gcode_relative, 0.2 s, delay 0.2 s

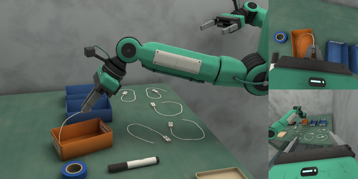R 459 -27 250, 29 92 -25, 95 -31 -2, 110. L 525 599 103, 37 49 -79, 80 -60 0, 12. Camera -93 1093 470, 61 -70 -37, -75 -66 0

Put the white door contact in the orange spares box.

T2 G91 G1 X-8.6 Y8.8 Z-16.4 A-0.6 B0.7 C0.0 S0.0
